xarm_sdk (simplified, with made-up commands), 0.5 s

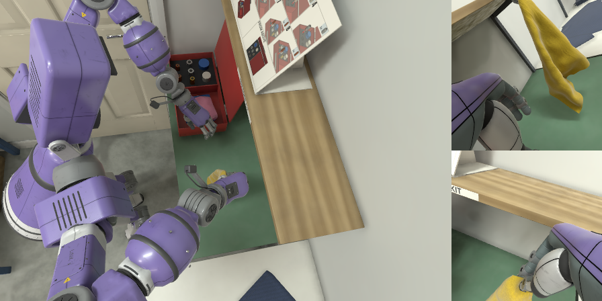R 432 -239 342, 12 36 -92, 98 -19 5, 0, tips 12 44 124, 22 47 125, 7 51 126, -13 47 121. L 444 -11 202, 10 -18 -98, -47 86 -21, 52, tips 15 -13 124, 21 -80 125, 4 -80 125, -12 -81 122. Base. Camera 259 -389 1113, 24 28 -93, 89 -43 11
right.set_servo_cartesian([431.8, -238.9, 342.4, 177.0, -22.2, 80.0])
right.set_gripper_position(0)
right.move_thumb(12.4, 44.0, 123.9)
right.move_index(21.7, 46.8, 124.5)
right.move_middle(6.6, 51.2, 126.0)
right.move_ring(-12.8, 47.3, 121.4)
left.set_servo_cartesian([444.5, -10.9, 202.2, -168.1, 0.4, -151.3])
left.set_gripper_position(464)
left.move_thumb(15.1, -13.0, 124.4)
left.move_index(21.2, -80.3, 125.2)
left.move_middle(3.8, -80.5, 124.9)
left.move_ring(-12.4, -80.9, 121.6)
base.move(0.0, 0.0, 0.0)

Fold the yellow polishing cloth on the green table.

right.set_servo_cartesian([429.1, -240.4, 342.1, 176.0, -21.6, 90.1])
right.move_thumb(20.9, 82.7, 100.6)
right.move_index(17.3, 24.3, 112.0)
right.move_middle(4.8, 37.5, 118.6)
left.set_servo_cartesian([443.1, -12.1, 201.3, -167.8, -0.4, -150.9])
left.set_gripper_position(467)
left.move_thumb(15.0, -12.4, 124.0)
left.move_index(20.6, -81.1, 125.1)
left.move_middle(4.2, -81.3, 124.9)
left.move_ring(-12.0, -80.8, 121.7)
base.move(0.0, -0.2, 0.0)
